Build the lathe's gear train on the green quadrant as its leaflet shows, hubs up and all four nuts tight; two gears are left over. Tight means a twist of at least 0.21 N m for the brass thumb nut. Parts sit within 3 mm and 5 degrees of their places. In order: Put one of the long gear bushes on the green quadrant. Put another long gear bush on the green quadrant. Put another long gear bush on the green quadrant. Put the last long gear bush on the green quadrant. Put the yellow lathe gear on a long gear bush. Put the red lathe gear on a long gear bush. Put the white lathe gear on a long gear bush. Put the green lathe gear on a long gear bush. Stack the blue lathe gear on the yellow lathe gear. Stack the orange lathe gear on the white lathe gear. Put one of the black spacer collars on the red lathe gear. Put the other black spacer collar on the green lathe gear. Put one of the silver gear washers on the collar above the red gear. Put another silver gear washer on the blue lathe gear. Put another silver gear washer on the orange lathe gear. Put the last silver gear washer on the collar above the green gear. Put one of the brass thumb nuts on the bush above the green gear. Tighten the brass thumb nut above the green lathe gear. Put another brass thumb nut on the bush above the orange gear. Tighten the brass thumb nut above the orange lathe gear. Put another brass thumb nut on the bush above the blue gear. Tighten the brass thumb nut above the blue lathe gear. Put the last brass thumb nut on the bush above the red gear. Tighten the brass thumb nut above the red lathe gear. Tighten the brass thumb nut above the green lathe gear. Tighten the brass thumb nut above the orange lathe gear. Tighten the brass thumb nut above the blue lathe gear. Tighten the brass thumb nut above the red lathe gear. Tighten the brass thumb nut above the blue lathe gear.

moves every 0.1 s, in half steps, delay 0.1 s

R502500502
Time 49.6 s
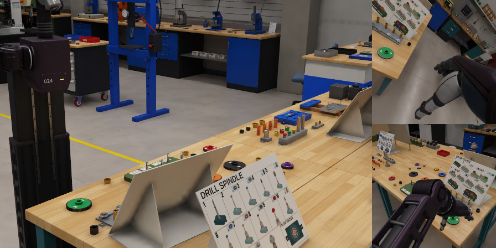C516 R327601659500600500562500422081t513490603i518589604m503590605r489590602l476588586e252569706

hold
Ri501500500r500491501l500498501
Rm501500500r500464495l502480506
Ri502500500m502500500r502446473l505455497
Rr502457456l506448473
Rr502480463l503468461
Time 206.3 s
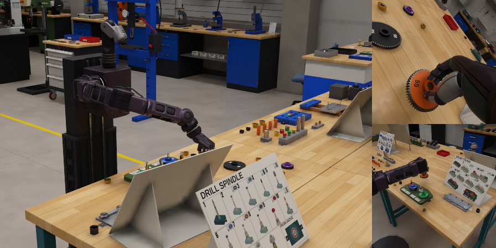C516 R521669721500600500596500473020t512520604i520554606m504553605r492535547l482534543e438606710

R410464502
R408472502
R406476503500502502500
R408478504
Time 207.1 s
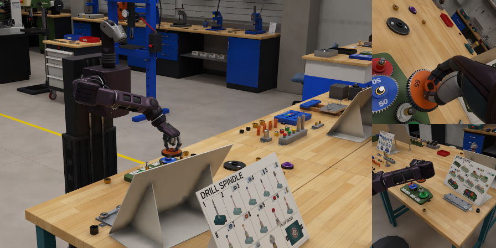C516 R483659721500600500596500472020t512520604i520554606m504553605r492535547l482535543e404596695

R456514504
R476520503
R492516504
hold
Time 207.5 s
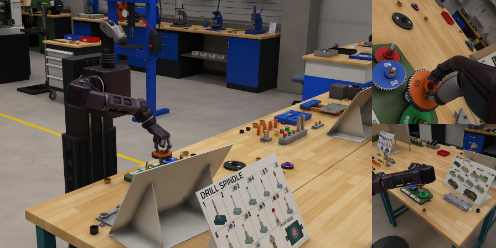C516 R476662721499600500596501473020t512520604i520554606m504553605r492535547l482535543e399598693

hold
hold
R500496502
R500500502
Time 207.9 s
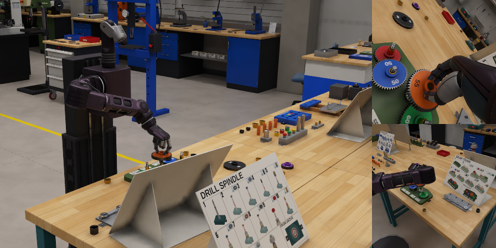C516 R476663722499600500596501473020t512520604i520554606m504553605r492535547l482535543e399599693

R502504500e500496500
R502506502
R502506502
R500506502
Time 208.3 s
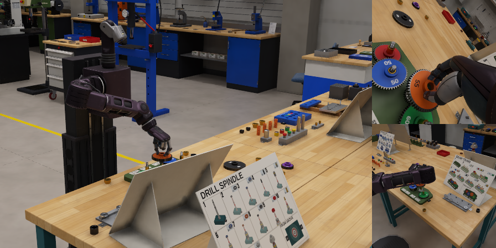C516 R477664721499600500596501473020t512520604i520554606m504553605r492535547l482535543e400599693

R498508502
R498508504
R500508504
R500506504t501522493i498487496m501489495r499501500
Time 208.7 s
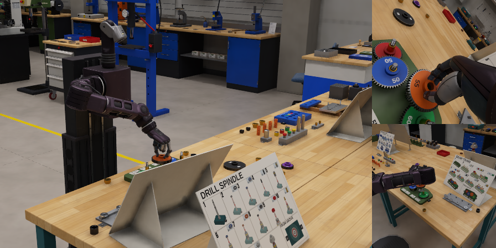C516 R477667721499600500596501473020t512520604i520554606m504553605r492535547l482535543e400600693

R500508502
R500508502
R500508504
R500506504
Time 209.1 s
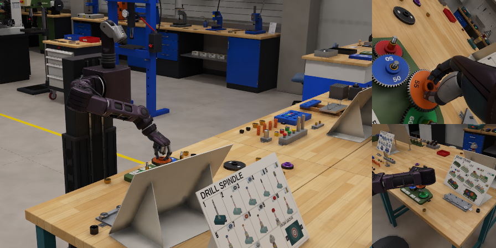C516 R477669721499600500596501473021t512520604i520554606m506553605r491536547l482535543e400602693

R500506504
R500508502
R498508502
R498508504
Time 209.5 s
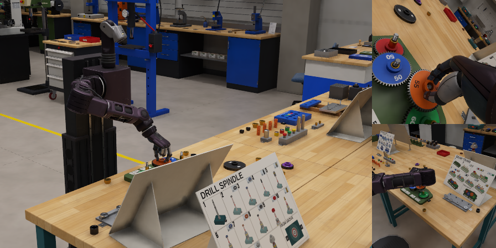C516 R477672721499600500596501473021t512520604i520554606m506553605r491536547l482535543e401603693

R500506504
R500508504
R500508502
R500508502t503522493
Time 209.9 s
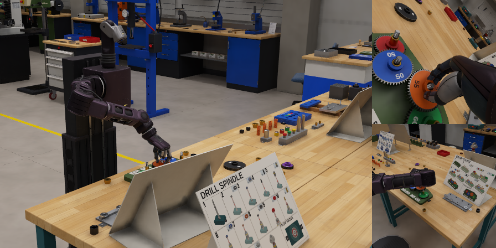C516 R477674721499600500596501473021t512520604i520554606m506553605r491536547l482535543e401605693

R500506504
R500506504
R498506504
hold
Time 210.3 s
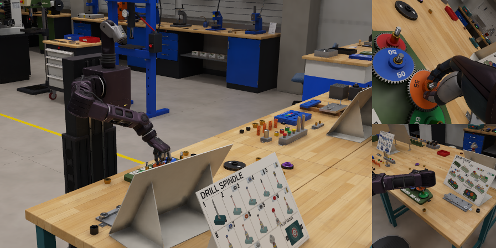C516 R477676721499600500596501473021t512520604i520554606m506553605r491536547l482535543e401607693

hold
R500498502
hold
R500500502t502519494i498489496m499491496
Rt501508499i499495499m499496499
R500496502t500499500i500501500m500501500
Rt500498500i500503500m501503500
Rt500496500i500505500m501505500
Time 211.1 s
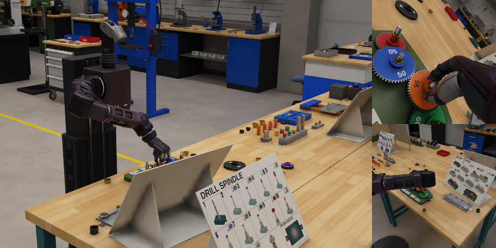C516 R477676721499600500596501473023t513519605i520554606m505554606r491536547l482535543e401607693

Rt500493499i500510499m500510499r500500501l500500501
Rt500495500i500508500m499508500r500498505l501498505
Rt500499500i500504500m499504500r500499504l500499503
R500494504t500502500
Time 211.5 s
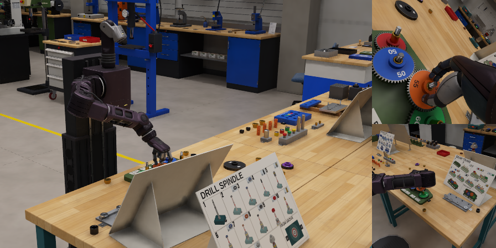C516 R477676721499600500596501473038t512513604i520563605m506563605r491535549l482534544e401607693

R500480504t500503500r500500502l500500501
R500458504t500499500i499503500m500503500
R502436506500498500500
R509430518m500503500r500500502l500500501e502452504
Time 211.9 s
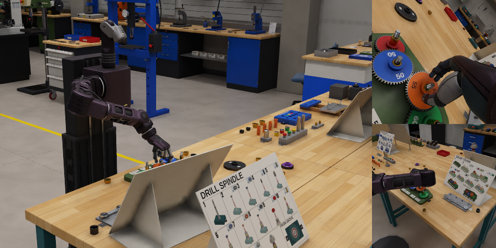C516 R477672721499600500596501473037t513514604i520564606m505564605r491534552l482533547e401604693

R524440547500494500500l500500501e533458512
R540462574500492500500t500499500l500500501e565470519
R550486589500492500500r500500501l501500501e587486528
R552504593500492500500r500500501l501500501
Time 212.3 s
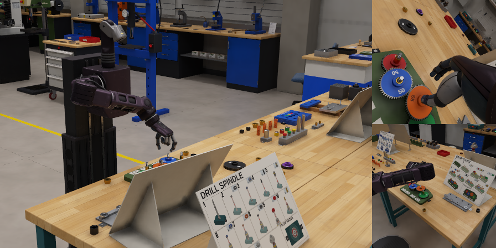C516 R481660729500600500597500476041t512513604i519566606m505566605r491534554l481533548e407596695

R549512595500492500500
R549514595500492498500l500500501
R551514597500492498500
R551514595500492500500
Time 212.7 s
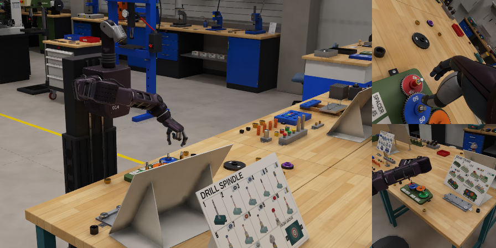C516 R492662748500600500598500482042t512512604i519566606m505567605r491534555l482533549e426597703

R549514595500490500500
R548518592500492498500
R548526590500492498500
R542538582500492498500
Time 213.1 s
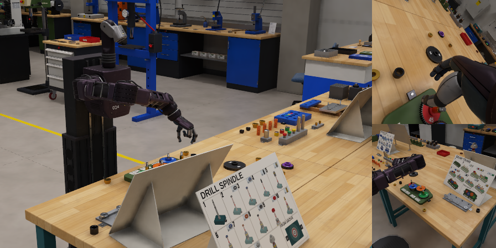C516 R503666769500600500599500488042t512512604i519566606m505567605r491534555l482533550e446603719

R533552564500492498500
R520558539500494498500
R509550516500496498500
R502534506
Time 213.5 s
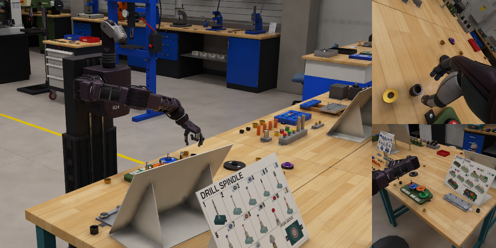C516 R510676781500600500600500493042t512512604i519566606m505567605r491534555l482533550e453611727

R498516502
hold
hold
hold
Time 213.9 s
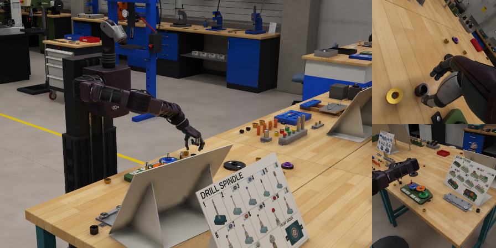C516 R510680781501600500600499493042t512512604i519566606m505567605r491534555l482533550e453613727

hold
R500500498
hold
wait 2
R500514502t500502500i500499500m500499500
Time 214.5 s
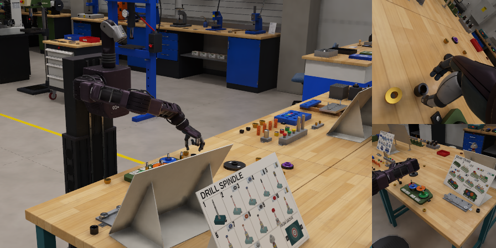C516 R510680780501600500600499493042t512512604i519566606m505567605r491534555l482533550e452613727

R500528502500500502500t501507499i500496499m500497499l501500499
R498536502t500503500i500498500m500499500l501500500e498534502
R498534502t500507499i500496499m500496499r500500499l500500499e496542502
R498526502t500501500i500499500m500499500r500499500l500500501e494540500
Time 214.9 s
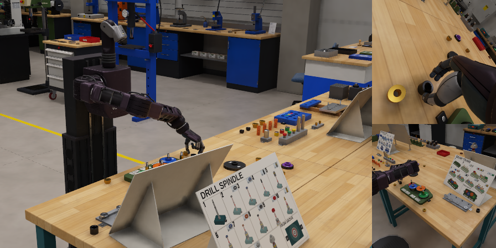C516 R510685780499600500600501493035t513516604i519564605m505565605r491534555l482533549e452616727

R500518502t500506499i500496499m500496499r500500499l500500499e494530500
Rt500497501i500501501m500500501r500500501l500500501e496518500
hold
hold
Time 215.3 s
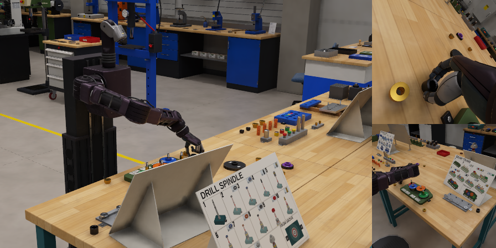C516 R510688780500600500600500493031t513518604i519562605m505562605r491534555l482533550e451623727

Rt500505500i500494500m500495500
hold
Ri500493500m500494500
Rt500505500i500493500m500495500
Rt500499500i500498500m500495500
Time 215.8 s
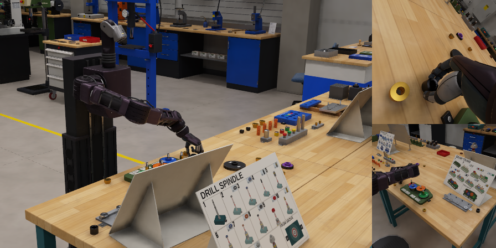C516 R510688780500600500600500493025t513521605i520558606m505558605r491534556l482533550e451623727

Rt500505499i500496499m500498499
Rt501511497i499495498m500497498r500500498l501500498
Rt502517496i499493498m500496498
Rt502515496r500500497
Rt501515496i499492498m500494498l501500498
Rr500500498
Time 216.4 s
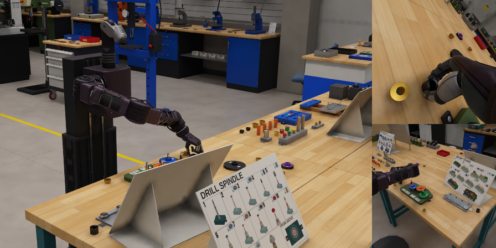C516 R510688780500600500600500493022t513522604i520556606m505556605r491534554l482533548e451623727

Rr500500498l500500498
hold
Rr500500498l500500498
R498494502
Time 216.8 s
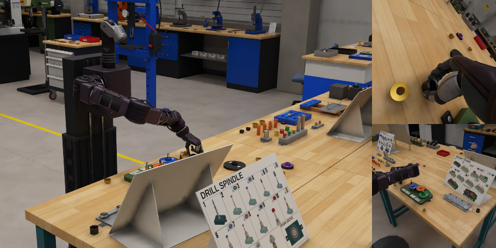C516 R510688780500600500600500493022t512522604i520556606m506556605r492534551l482533546e451623727

R498486502r500500498l500501498
R500472500500502500500
R500460500498508500500
R496442492498518500500t502514497r500501498l500501499
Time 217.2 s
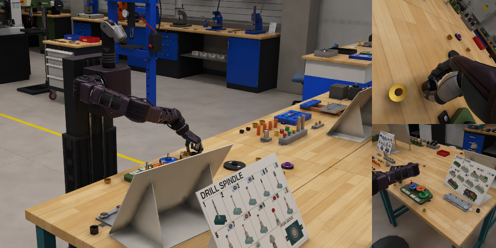C516 R510685780500600500600500492022t512522604i520556606m506556605r492534549l482534544e451621727

R491426482500528500500e502442494
R482418461500534500500
R473424439500538500500
R466440420500540500500e473376479
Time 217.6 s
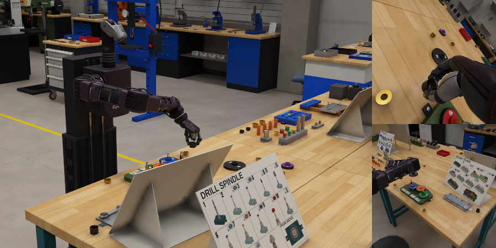C516 R507669773500600500595500469022t513522605i520556606m506556605r492535547l482535543e449609723

R463454406500540500500t502514496r500501499e465368480
R463468404498540502500e457418472
R462484410500538502500e458458468
R470502426500530502500e469470478
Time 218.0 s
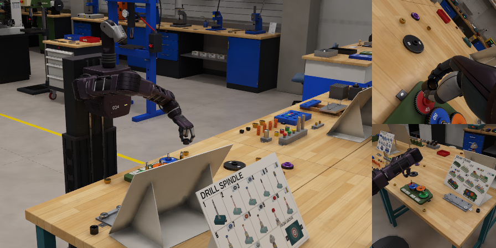C516 R500662756500600500585500447022t513522605i520556606m506556605r492535547l482535543e444592719

R482518457498520502500e488490491
R493522484498512500500e500508496
R498512498e502508498
Re500500500
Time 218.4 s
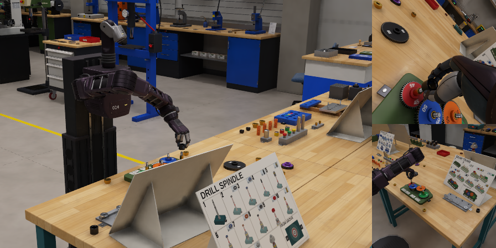C516 R496665748500600500577500436022t513522605i520556606m506556605r492536547l482535543e440589716

hold
R498500502
hold
R500502502
R500504502
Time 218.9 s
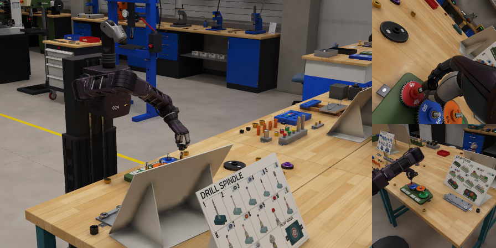C516 R496665747500600500577500436022t513522605i520556606m506556605r492536547l482535543e440589716

R500506504
R498508504
R498508502
R498510502
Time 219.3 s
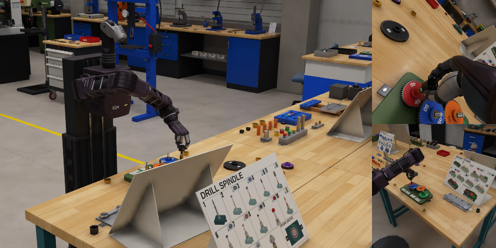C516 R496667747500600500577500436022t513522605i520556606m506556605r492536547l482535543e441590716

R500510502
R500510502
R500510502
R500510502
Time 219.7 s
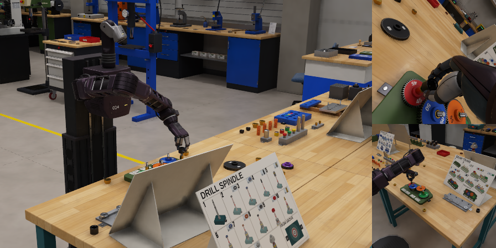C516 R496669747500600500577500436022t513522605i520556606m506556605r492536547l482535543e441592716

R500510502
R500510502
R500510504
R500510504
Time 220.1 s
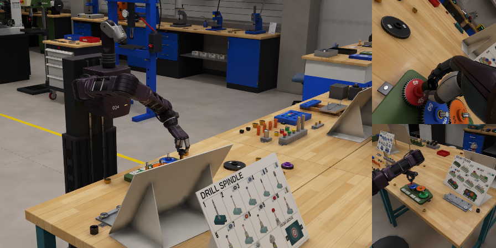C516 R496671747500600500577500436022t513522605i520556606m506556605r492536547l482535543e441593716

R500510502
R498510502
R498510502
R500512502
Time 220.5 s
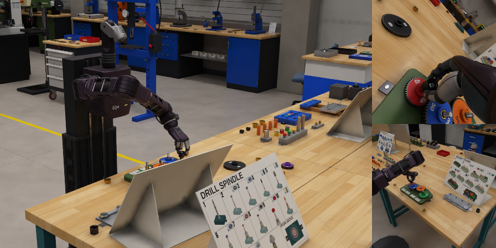C516 R496673747500600500577500436022t513522605i520556606m506556605r492536547l482535543e442595716

R500512502
R500510502
R500508502
R500510502
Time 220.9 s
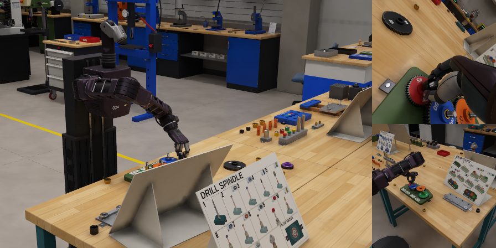C516 R496676747500600500577500436022t513522605i520556606m506556605r492536547l482535543e443597716

R500510502
R500510502
R498506502
hold
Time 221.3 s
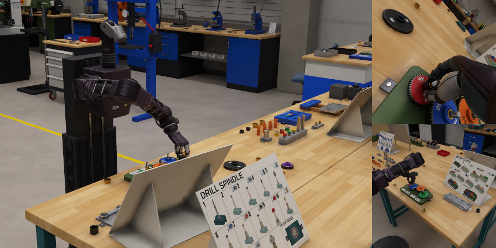C516 R496678747500600500577500436022t513522605i520556606m506556605r492536547l482535543e443599716

R500500502
hold
hold
Rt500514496r500501500
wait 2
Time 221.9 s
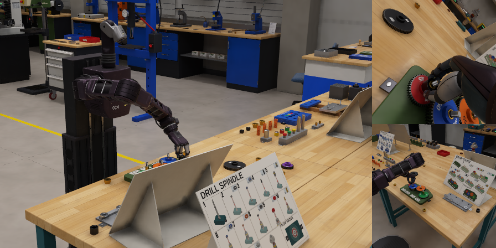C516 R496678747500600500577500436022t513522605i520556606m506556605r492536547l482535543e443599716

Rt500508498i499495499m500497499
Rt500501500i500499500m500499500
Rt501498500i500502500m500502500r500499500
Rt501496500i500504500m500504500
Rt500494500i500508500m500507500r500499501l500500501
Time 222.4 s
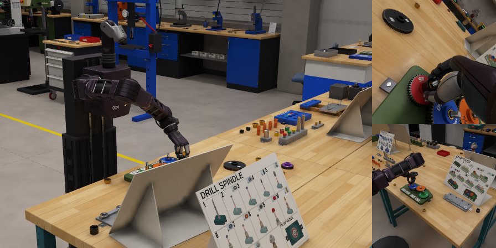C516 R496678747500600500577500436025t513520605i520557606m506558605r492536547l482535543e443599716

Rr500498503l500498502
Rt499497500i500503499m500503500r500499505l500499502
Rl501499504
Rr500500502
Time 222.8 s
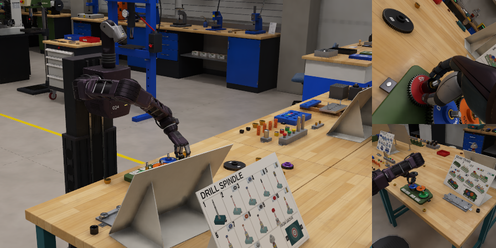C516 R496678747500600500577500436036t513515605i520564605m506564605r492534551l481534545e443599716

Rt500501500r500500502l500500503
hold
Rr500500502
Rl500500501
R500496502r500500502l501499502
R498482502l501499501
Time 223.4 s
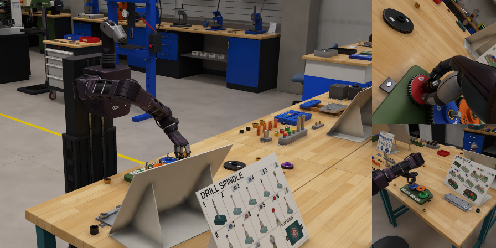C516 R496678747500600500577500436035t513516605i520563605m506564605r492534554l482534549e443599716

R498464502t500496500i500503500m500503500
R498438502500502500500
R498418496500504500500
R483422469500512502500e464432490
